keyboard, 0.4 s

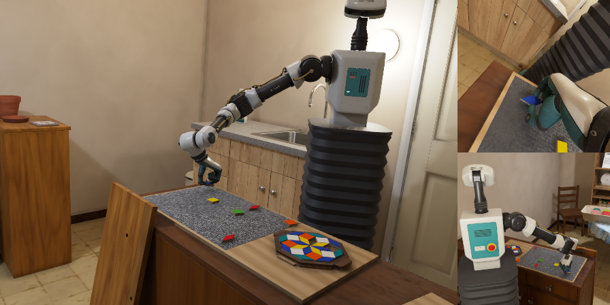R -51 462 1455, 0 100 0, 81 0 59, 10, tips 18 29 107, 18 63 108, 7 43 68, -9 40 60, -21 40 54. Base. Camera 496, 1 21 98, 100 -7 0

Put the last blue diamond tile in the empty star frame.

> d44 r12 s59 e11 x10 thumb 0 0 1 middle 0 0 -3 ring -1 1 -2 little -1 1 -2
